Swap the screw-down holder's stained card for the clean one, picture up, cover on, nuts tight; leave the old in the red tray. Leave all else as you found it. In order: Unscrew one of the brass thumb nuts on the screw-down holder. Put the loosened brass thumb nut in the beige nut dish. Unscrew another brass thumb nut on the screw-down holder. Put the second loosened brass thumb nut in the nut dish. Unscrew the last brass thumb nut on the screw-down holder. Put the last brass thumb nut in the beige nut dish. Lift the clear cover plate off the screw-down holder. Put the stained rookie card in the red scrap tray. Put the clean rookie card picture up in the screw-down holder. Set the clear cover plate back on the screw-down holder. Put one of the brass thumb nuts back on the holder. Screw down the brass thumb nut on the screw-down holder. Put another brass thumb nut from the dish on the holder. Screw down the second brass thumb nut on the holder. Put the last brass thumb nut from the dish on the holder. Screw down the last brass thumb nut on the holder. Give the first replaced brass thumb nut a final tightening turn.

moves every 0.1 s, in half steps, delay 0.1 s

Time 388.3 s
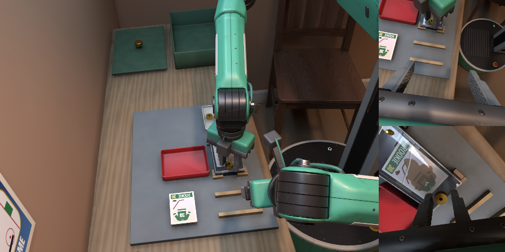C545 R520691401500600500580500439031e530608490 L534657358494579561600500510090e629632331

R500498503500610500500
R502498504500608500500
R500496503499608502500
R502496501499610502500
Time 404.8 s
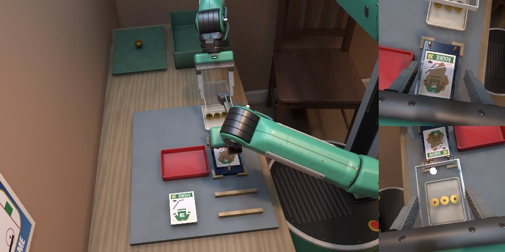C545 R514675455506581441401500490078e524610577 L518685417494584555599500510078e608656357

hold
hold
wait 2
L503498500
R503498500 L501498498
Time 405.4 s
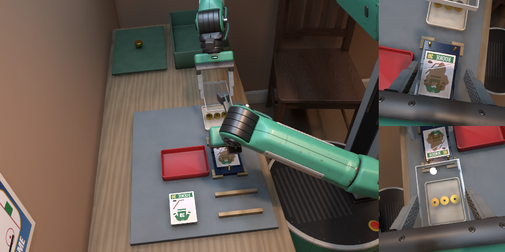C545 R514675455506581441401500490078e524610577 L518685417494584554599500510078e608656357

hold
hold
hold
L499520502500500500497
L496538502
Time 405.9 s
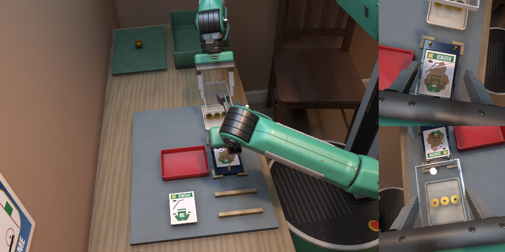C545 R514676455506581441401500490078e524610577 L518685417494584554599500510078e608656357

L496540502502502501496
L497530500
L502516501
hold
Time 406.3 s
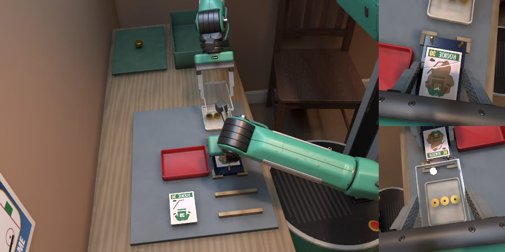C545 R514676455506581441401500490078e524610577 L517693417495583555600500509073e608657358

hold
L503498500498500499497
hold
L500498500500500500497
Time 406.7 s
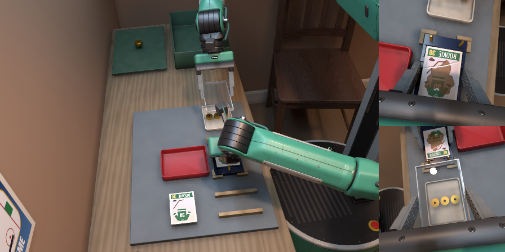C545 R515675455506581441401500490078e524610577 L517694417495584555600500510070e609657358

hold
L502498501499500502497
hold
L502498501500500500497
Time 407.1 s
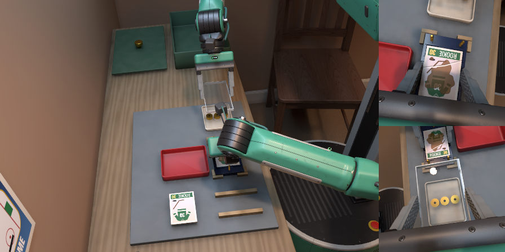C545 R514676455506581441401500490078e524610577 L517694417495584554600500509064e608657358

L502498501
L502498501500500500497
hold
hold
L502476501e496500502
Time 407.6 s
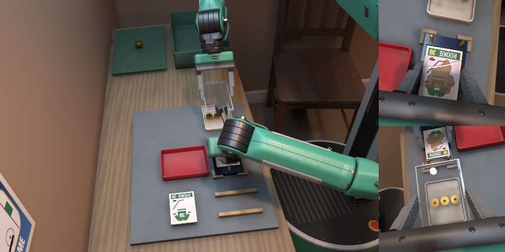C545 R514676455506581441401500490078e524610577 L517694417495584554600500509063e608657358

L502454501500496500500e493496500
L493444500500486500500e492494497
L482448497500472500500e493498500
L466468493500452500500e502510511
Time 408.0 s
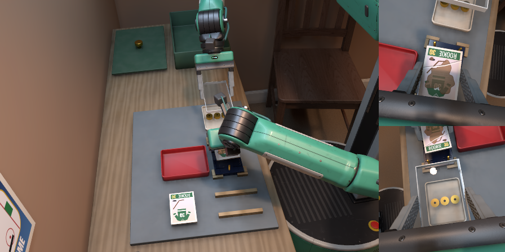C545 R514675455506581441401500490078e524610577 L516685417491584553599500517063e608656358

L454488490502436501500e510520524
L452498488502428501500e510526534
L452500488500426500500e505530542
L451500486499426502500e497530549
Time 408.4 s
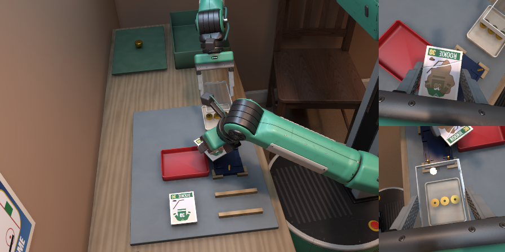C545 R514676455506581441401500490078e524610577 L507682415470584545583500556063e610660362

L451500486499428502500e492530558
L453500484502428501500
L455500484500426500500
L461502485500432500500e469510542
